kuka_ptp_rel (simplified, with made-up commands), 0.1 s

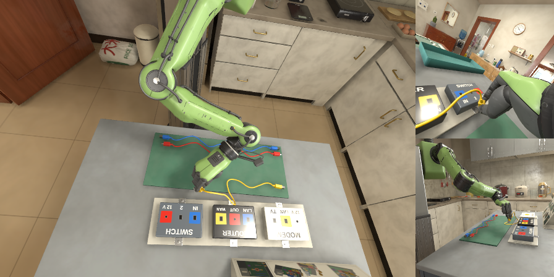R joints -21 52 102 -112 129, 231 -582 944, -12 -39 -91, -50 -77 40, 0, tips 15 36 124, 16 57 125, 6 45 63, -10 42 56. Torso joints 827. Base. Camera 252 -754 1538, -11 50 -86, 91 40 12

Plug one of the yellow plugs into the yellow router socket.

PTP_REL {A1 3.83, A2 -1.37, A3 -2.15, A4 -0.29, A5 3.47}
GRIP(0.2)
